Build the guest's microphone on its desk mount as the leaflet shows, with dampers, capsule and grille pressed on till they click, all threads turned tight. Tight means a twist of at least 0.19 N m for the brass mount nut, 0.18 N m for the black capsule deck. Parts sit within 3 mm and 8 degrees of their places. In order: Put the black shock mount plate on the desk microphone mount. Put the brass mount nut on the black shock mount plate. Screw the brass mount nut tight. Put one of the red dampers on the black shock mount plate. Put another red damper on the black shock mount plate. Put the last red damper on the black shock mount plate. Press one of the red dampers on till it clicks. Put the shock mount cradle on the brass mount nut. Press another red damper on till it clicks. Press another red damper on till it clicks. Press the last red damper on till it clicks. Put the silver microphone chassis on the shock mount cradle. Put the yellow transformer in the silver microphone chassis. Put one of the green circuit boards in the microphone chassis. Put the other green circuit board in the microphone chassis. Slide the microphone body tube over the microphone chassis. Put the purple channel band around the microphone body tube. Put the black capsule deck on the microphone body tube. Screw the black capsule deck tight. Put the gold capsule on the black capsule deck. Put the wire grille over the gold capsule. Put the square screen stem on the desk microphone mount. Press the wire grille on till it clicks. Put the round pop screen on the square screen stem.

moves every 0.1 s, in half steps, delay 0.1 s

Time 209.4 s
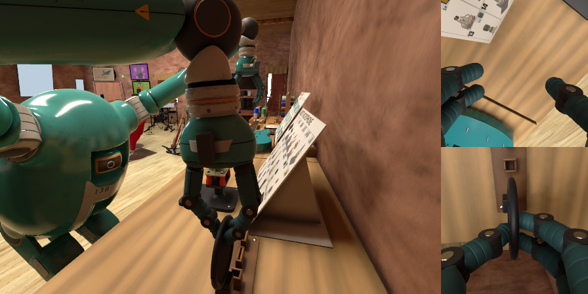C515 R504540309508600499596492475000t500492645i512507646m488506646e426487299 L526508447500600500403500475058t500538645i512463646m488463647e479480496

R477462587
R475466594e498472516
R474468596e502470521
R474468596e505472522
R474468596e513482520
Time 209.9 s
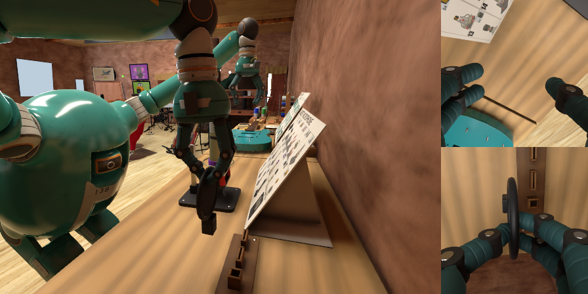C515 R497530335508600498596492475000t500492645i512507646m488506646e425479303 L526508447500600500403500475058t500538645i512463646m488463647e480480496

R474468596e519486522
R474468596
R474466596
R473468594e529484536
R475468594e530486539
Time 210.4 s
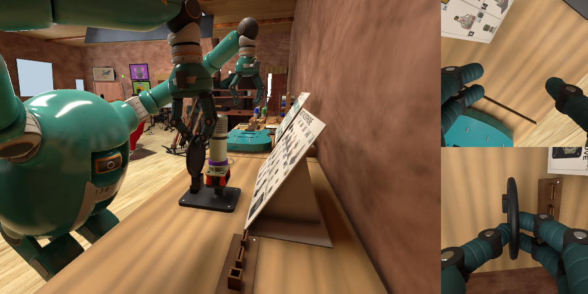C515 R489521361508600498596492475000t500492645i512507646m488506646e431475311 L526508447500600500403500475058t500538645i512463646m488463647e480480496

R475468594e527478547
R474466596e521470554
R474468596500502500500e527476556
R474468596e532484558
R476468595
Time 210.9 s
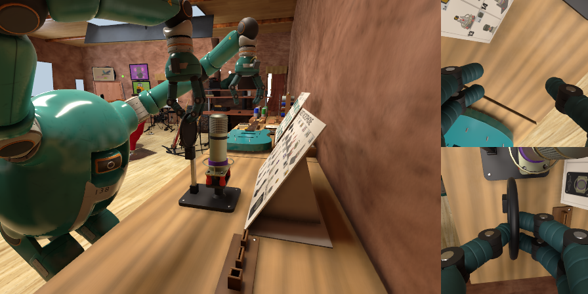C515 R482513384508600498596492474000t500492645i512507646m488506646e436469322 L526507447500600500403500475058t500538645i512463646m488463647e479480496

R477468593
R479472581
R482478564
R489488535
hold
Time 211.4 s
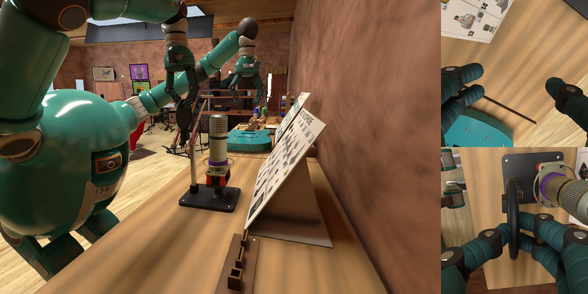C515 R476506405508600498596492474000t500492645i512507646m488506646e441464340 L526508448500600500403500475058t500538645i512463646m488463647e479480496

hold
hold
R512502497500498500500
R524504494498496501500
R527506492497494499500
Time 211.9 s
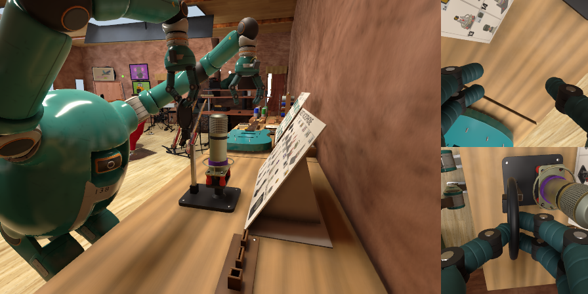C515 R478507405507600498597492475000t500492645i512507646m488506646e442465340 L526508447500600500403500475058t500538645i512463646m488463647e479480496

R524508494497494499500
R514510496
R506516498
R502518499
R500520500
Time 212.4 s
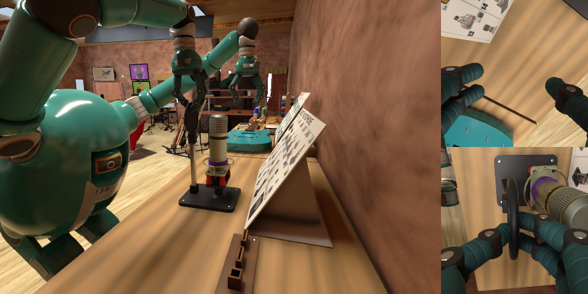C515 R482510404508600497597492478000t500492645i512507646m488506646e444467341 L526508447500600500403500475058t500538645i512463646m488463647e479480496

R498524501
R498524501
R500516500
hold
hold
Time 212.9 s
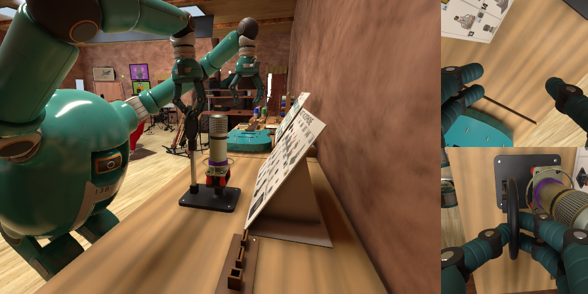C515 R482515404508600497597492478000t500491645i512507646m488506647e445469339 L526508447500600500403500475058t500538645i512463646m488463647e479480496

hold
Rt500504498i500497499m500497499
Rt500501500i500499500m500499500
Rt500498500i500502500m500502500
Rt500497500i500503500m500503500
Rt500496500i500504500m500504500
Rt500494500i500506500m500508500
Ri500506500
Rm500506500
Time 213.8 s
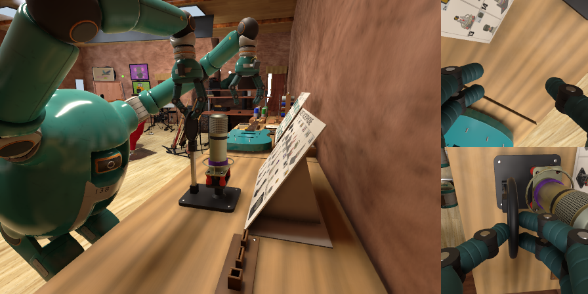C515 R482515404508600497597492478010t500486645i512512646m488512647e445469339 L526508447500600500403500475058t500538645i512463646m488463647e479480496

hold
hold
R500486500
R499462498
R488450488t500491500i500509500m500508499
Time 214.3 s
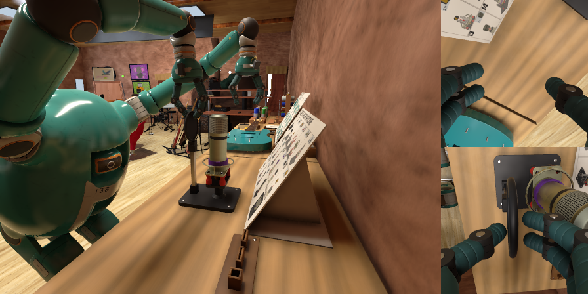C515 R482512404508600497597492478015t500484645i512516646m488516647e444468340 L526508447500600500403500475058t500538645i512463646m488463647e479480496

R468454470501500502500t500487500i500512500m500512499
R446472451502500504500m500511500
R431494436502500506500
R421506430502500506500e449504418
R420510426502500506500e443508418
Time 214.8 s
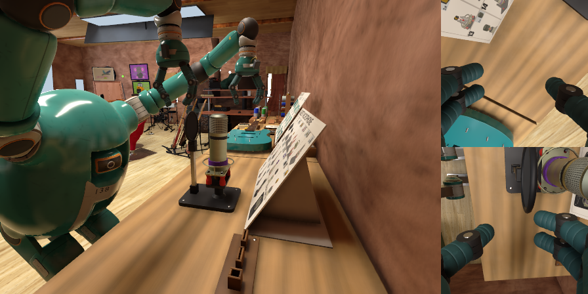C515 R471505394506600498597494478039t500471645i512527646m488527646e438466330 L526508447500600500403500475058t500538645i512463646m488463647e479480496

R421508428501500506500e450522421
R421508430501500508500e457534425
R432508438
R446506451501500506500
R465504469
